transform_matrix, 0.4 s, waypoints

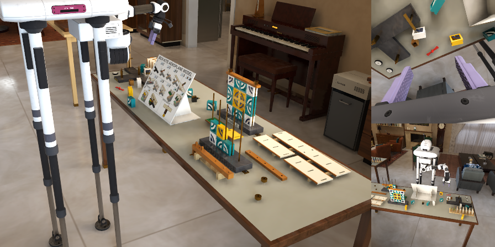R 609 412 317, -32 9 -94, -26 -97 0, 73. Base. Camera -383 -1792 883, 45 79 -43, 87 -49 2
matrix: 0.912 -0.257 -0.319 0.609 -0.241 -0.966 0.090 0.412 -0.332 -0.005 -0.943 0.317; gripper: 0.073
base: 0.000 0.000 0.000

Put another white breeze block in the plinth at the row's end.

matrix: 0.909 -0.264 -0.324 0.609 -0.244 -0.965 0.101 0.464 -0.339 -0.013 -0.941 0.221
